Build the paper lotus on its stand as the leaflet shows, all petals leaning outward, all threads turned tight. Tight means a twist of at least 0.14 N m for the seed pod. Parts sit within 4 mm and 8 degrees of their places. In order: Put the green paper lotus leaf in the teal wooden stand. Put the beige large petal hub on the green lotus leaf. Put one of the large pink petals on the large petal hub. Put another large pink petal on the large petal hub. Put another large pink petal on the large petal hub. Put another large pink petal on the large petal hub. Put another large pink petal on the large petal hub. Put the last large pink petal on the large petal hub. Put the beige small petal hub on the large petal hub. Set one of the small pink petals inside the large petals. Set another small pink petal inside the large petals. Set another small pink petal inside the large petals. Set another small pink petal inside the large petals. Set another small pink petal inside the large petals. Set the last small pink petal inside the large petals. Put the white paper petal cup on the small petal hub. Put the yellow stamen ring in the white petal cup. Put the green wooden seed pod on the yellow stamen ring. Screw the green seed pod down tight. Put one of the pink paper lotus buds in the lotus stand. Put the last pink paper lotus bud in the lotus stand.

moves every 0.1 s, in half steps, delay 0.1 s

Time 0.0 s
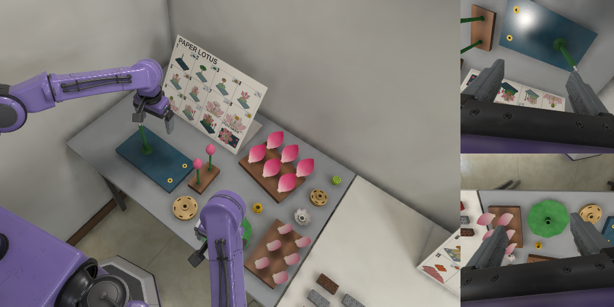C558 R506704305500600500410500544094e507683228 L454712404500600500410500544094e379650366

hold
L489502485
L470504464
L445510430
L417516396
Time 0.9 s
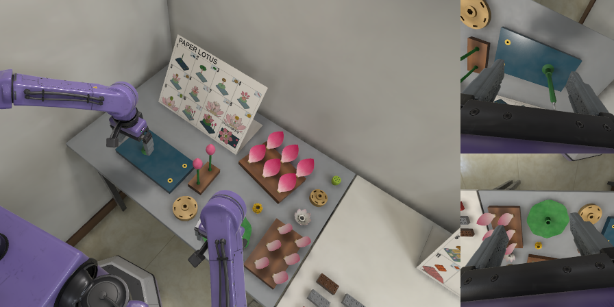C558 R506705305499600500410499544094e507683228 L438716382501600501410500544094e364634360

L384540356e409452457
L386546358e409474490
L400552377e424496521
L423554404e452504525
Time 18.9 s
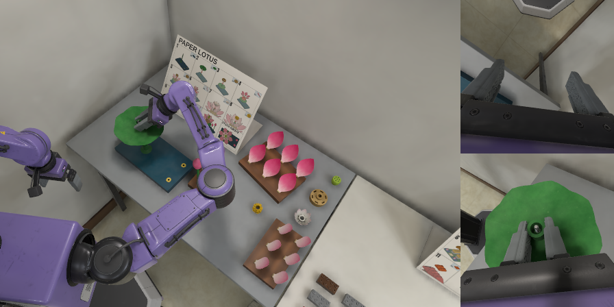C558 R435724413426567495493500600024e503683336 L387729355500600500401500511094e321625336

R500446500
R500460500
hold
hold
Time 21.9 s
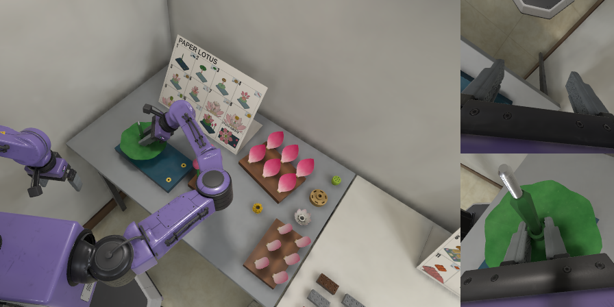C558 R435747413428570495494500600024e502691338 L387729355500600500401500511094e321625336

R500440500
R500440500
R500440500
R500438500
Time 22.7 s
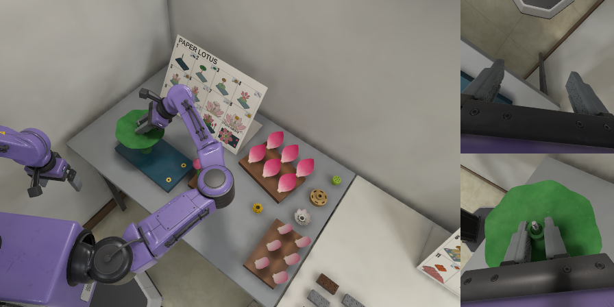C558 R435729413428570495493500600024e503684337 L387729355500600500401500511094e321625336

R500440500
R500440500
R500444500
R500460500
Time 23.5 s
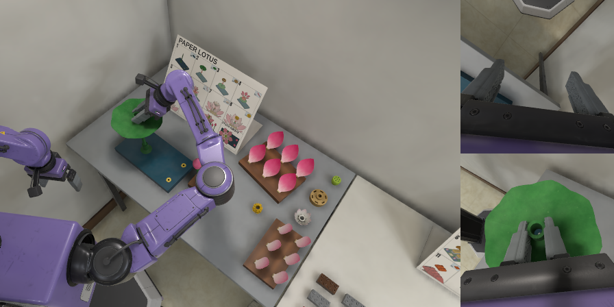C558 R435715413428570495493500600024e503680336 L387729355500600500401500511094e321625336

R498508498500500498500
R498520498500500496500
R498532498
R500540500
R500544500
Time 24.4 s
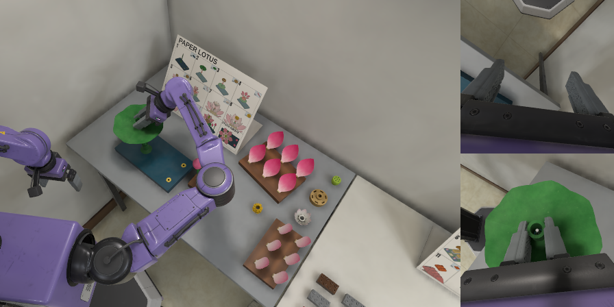C558 R435724413429571495493500600024e503682337 L387729355500600500401500511094e321625336

R498590498e500534504
R498596498e497538508
R498596498e495536508
R498590498e493536510
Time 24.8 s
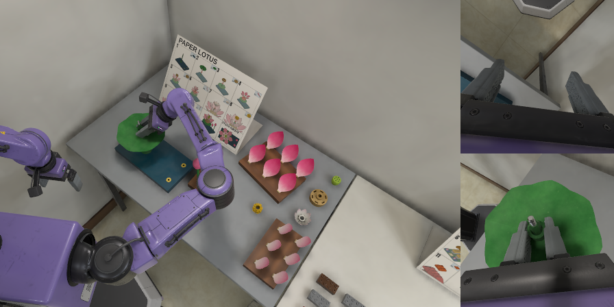C558 R435737413429571495493500600024e503687337 L387729356500600500401500511094e321625336

R500582500e493534508
R500556498
R500532500
hold
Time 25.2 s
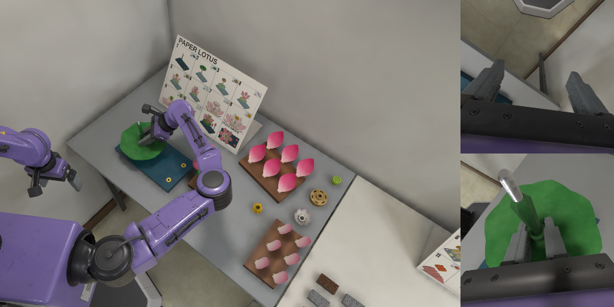C558 R435750413429571495493500600024e502693338 L387729355500600500401500511094e321625336

hold
hold
R500482500
R500464500
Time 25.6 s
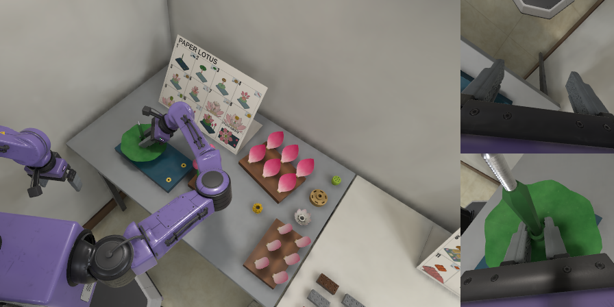C558 R435751413430571495493500600024e502693339 L387729355500600500401500511094e321625336

R500448500
R500442498
R500440498
R500440500
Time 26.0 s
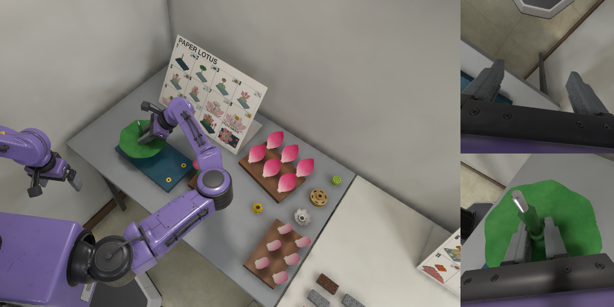C558 R435744413430571495493500600024e502690338 L387729355500600500401500511094e321625336

R500438500
R500440500e502482496
R500438500e502484496
R500440500
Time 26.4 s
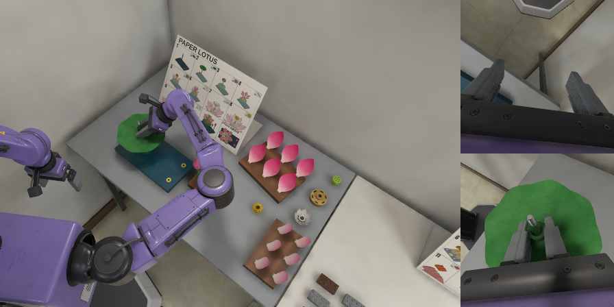C558 R435735413430571495493500600024e503686337 L387729355500600500401500511094e321625336

R500438500
R500440500
R498440500
R498440500
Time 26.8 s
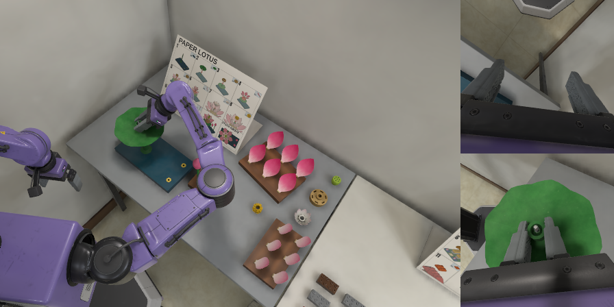C558 R435725413430571495493500600024e503684337 L387729355500600500401500511094e321625336

R498442500
R500444500
R500460500
hold
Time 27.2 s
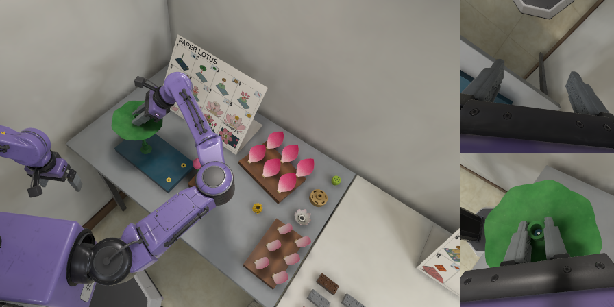C558 R435716413430571495493500600024e503680337 L387729355500600500401500511094e321625336

hold
hold
hold
R500510500500500498500
R498520498500500496500e502512500
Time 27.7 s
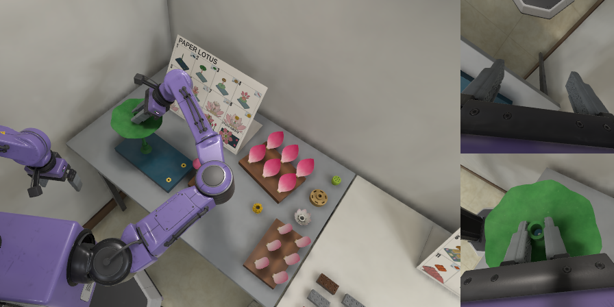C558 R435715413430571495493500600024e502678337 L387729355500600500401500511094e321625336

R498534498
R498540500
R500544500
R500546500
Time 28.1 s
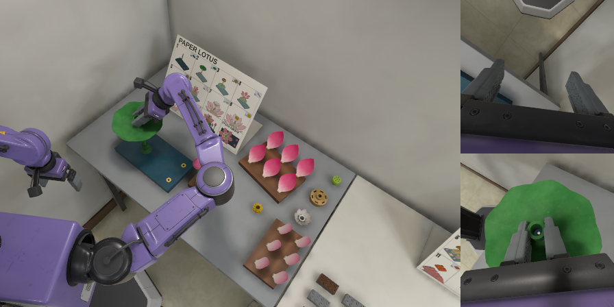C558 R435719412431572495493500600024e503680337 L387729355500600500401500511094e321625336

R500556500
R500568500
R500582498
R500588498e502536500
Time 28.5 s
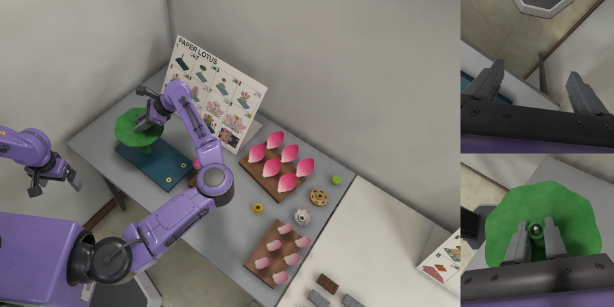C558 R435728413431572495493500600024e503683337 L387729355500600500401500511094e321625336

R498594498e500542504
R498594498
R498590498
R500580498
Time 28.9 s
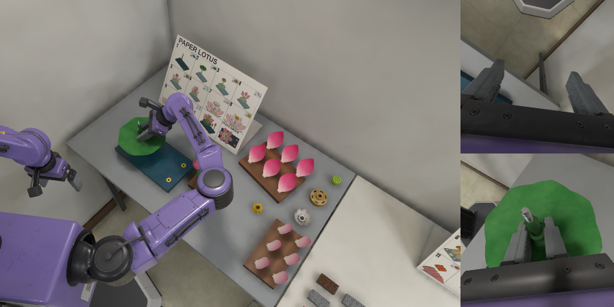C558 R435742413431572495493500600024e503689338 L387729356500600500401500511094e321625336

R500558500
hold
hold
hold
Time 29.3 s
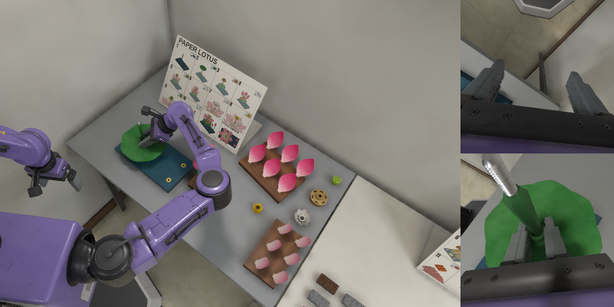C558 R435751412431572495493500600024e502692339 L387729356500600500401500511094e321625336

hold
R500482500
R500464500
R500448500
R500442498
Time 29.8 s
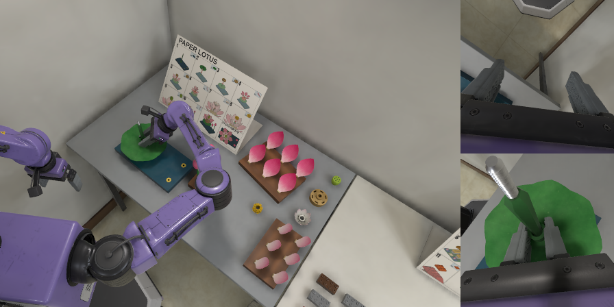C558 R435750413431572495493500600024e502692339 L387729356500600500401500511094e321625336

R500440500e507484490
R500440500e505480492
R500438500e505482492
R500438500
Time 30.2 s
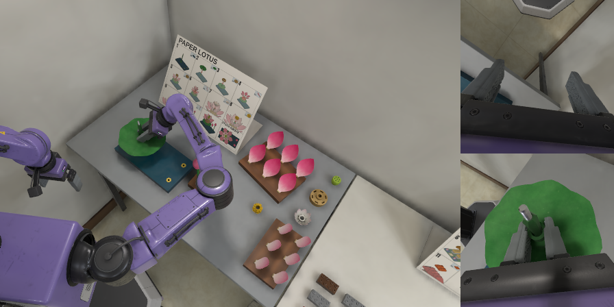C558 R435741413431572495493500600024e503688338 L387729355500600500401500511094e321625336

R500438500
R500440500
R498440500
R498440500
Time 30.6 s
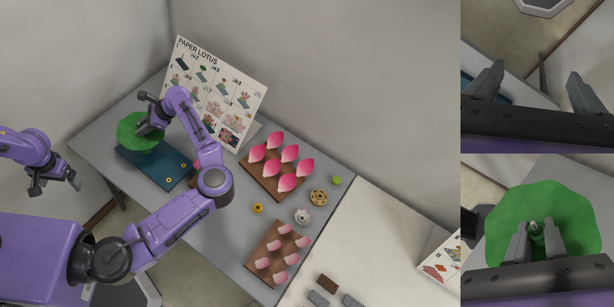C558 R435731413431572495493500600024e503685337 L387729355500600500401500511094e321625336

R498438500
R500438500e498480498
R500440500e498482498
R500446500e498486498
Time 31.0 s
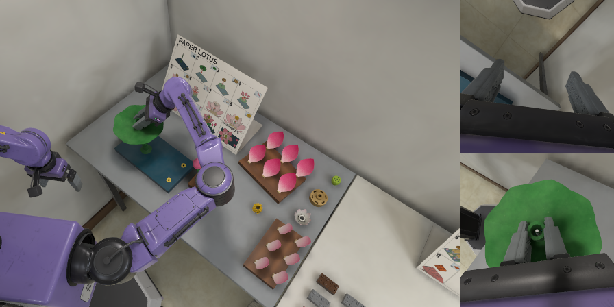C558 R435722412431572495493500600024e503681337 L387729355500600500401500511094e321625336

R500462500
R500478500
hold
hold
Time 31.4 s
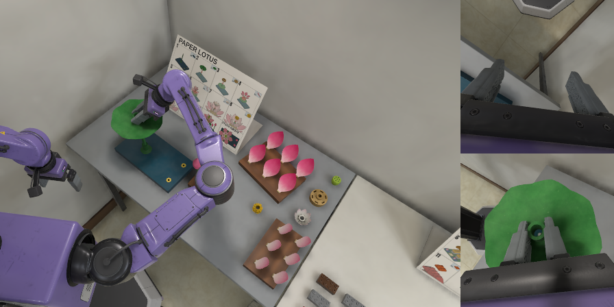C558 R435715412431572495493500600024e502679337 L387729355500600500401500511094e321625336

hold
hold
R500510498500500498500
R498520498500500494500
R498532498
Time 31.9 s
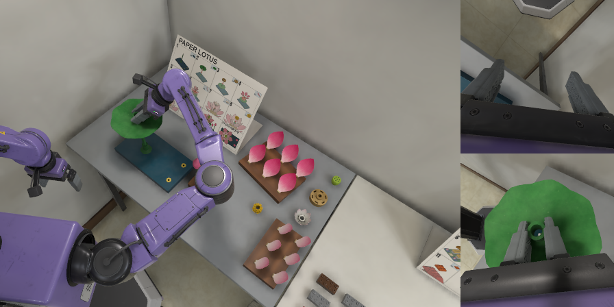C558 R435715412431572495493500600024e502679337 L387729355500600500401500511094e321625336

R498538500
R500544500
R500546500
R500556500
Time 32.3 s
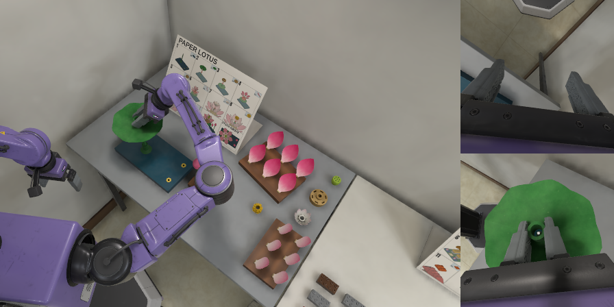C558 R434721412433574495493500600024e502680337 L387729355500600500401500511094e321625336

R500568498e504530500
R500582498
R498590498
R498596498
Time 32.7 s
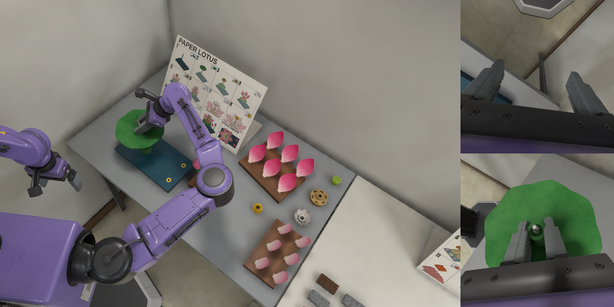C558 R435731412432574495493500600024e503683337 L387729356500600500401500511094e321625336

R498596498
R498594498e495538508 Le500498500
R500582498e496536506
R500558498
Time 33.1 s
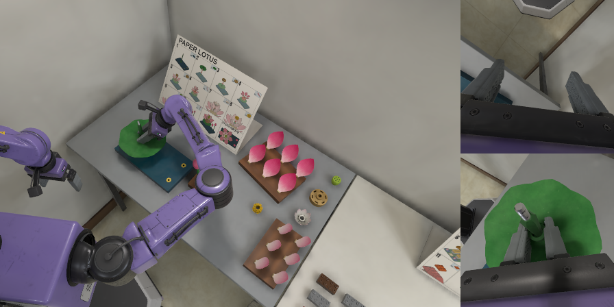C558 R435746412433574495493500600024e502689338 L387729356500600500401500511094e321625336

hold
hold
hold
hold
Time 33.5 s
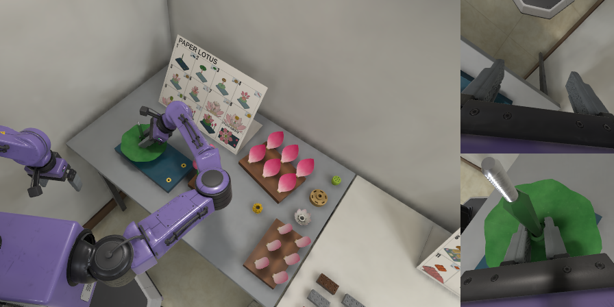C558 R435751412433574495493500600024e502692339 L387729356500600500401500511094e321625336

R500484500
R500466500
R500448500
R500440500
R500440500
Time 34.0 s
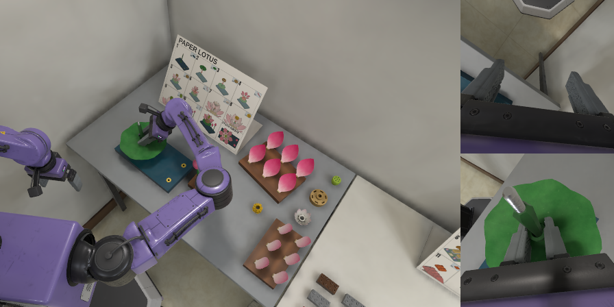C558 R435747412433574495493500600024e502690338 L387729355500600500401500511094e321625336

R498440500
R500440500e502480496
R500438500e502484496
R500438500
